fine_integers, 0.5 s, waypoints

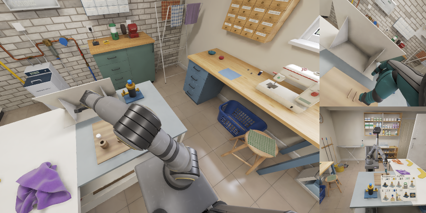R 524 257 185, 2 8 -100, 99 -13 1, 36, tips 13 5 104, 13 71 105, 5 37 63. Base. Head -26 50. Camera 9 126 695, 58 -28 -77, -44 -90 0
52428,25725,18500,-23268,-20341,-1111,3583,1274,515,10434,1281,7060,10510,514,3655,6266,0,0,0,-4538,8720

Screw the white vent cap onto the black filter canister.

47291,34379,11749,-23096,-21107,-150,2322,1282,1648,10440,1283,5886,10500,514,3655,6066,2,5,0,-4521,8718
